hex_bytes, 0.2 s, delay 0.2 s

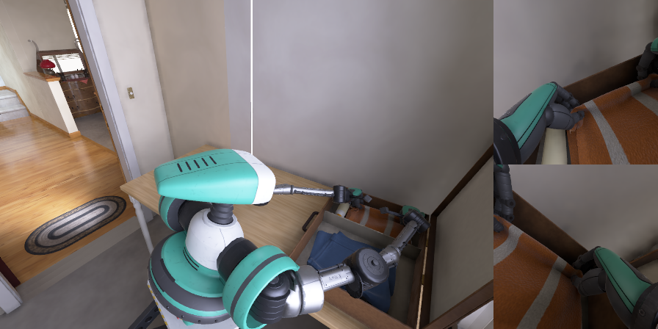R 668 741 759, 19 94 29, 53 -34 78, 0, tips 14 46 121, 24 59 125, 4 61 125, -13 55 121, -27 56 109. L 524 736 863, 43 90 7, -53 32 -79, 0, tips 21 -43 124, 21 -59 127, 4 -52 124, -12 -48 122, -27 -50 109. Base. Camera 785, -1 50 86, 100 1 0

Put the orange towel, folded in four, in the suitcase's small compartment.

800800800800800800FFF7E671C86380A87182B80682F8167FF8217FC7FF8278008037FB7FE800800800E767EF8778227FE7B380D7FF7C780A8007D17FF8087C97FF800800800
